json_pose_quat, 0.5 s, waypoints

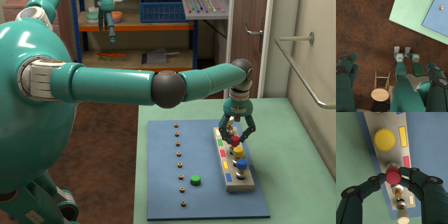R 609 -299 96, 1 0 -100, -89 45 -1, 22, tips 0 -19 144, 12 20 145, -12 20 146. L 324 207 313, 0 0 -100, 0 -100 0, 126, tips 0 75 145, 12 -74 147, -12 -74 147. Base. Camera -6 -1393 880, 29 82 -49, 94 -33 0
{"right": {"position": [0.609, -0.299, 0.096], "rotation": [0.004, -0.526, 0.850, -0.002], "gripper": 0.022, "thumb": [0.000, -0.019, 0.144], "index": [0.012, 0.020, 0.145], "middle": [-0.012, 0.020, 0.146]}, "left": {"position": [0.324, 0.207, 0.313], "rotation": [0.000, 1.000, 0.000, 0.000], "gripper": 0.126, "thumb": [0.000, 0.075, 0.145], "index": [0.012, -0.074, 0.147], "middle": [-0.012, -0.074, 0.147]}, "base": [0.000, 0.000, 0.000]}

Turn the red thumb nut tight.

{"right": {"position": [0.606, -0.300, 0.096], "rotation": [0.001, -0.170, 0.985, -0.002], "gripper": 0.007, "thumb": [0.000, 0.011, 0.128], "index": [0.012, -0.003, 0.136], "middle": [-0.012, -0.004, 0.136]}, "left": {"position": [0.323, 0.207, 0.313]}}
